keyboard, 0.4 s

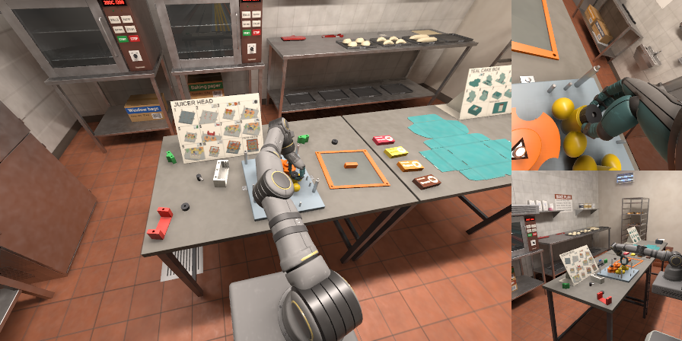R 166 618 554, 0 100 0, 67 0 -74, 26, tips 11 18 104, 18 57 105, 3 56 105. Base. Head -12 47. Camera 713, 0 73 68, 100 0 0

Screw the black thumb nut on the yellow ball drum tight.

> a1 w1 q45 z7 thumb 0 -4 0 index 0 5 0 middle 0 4 0
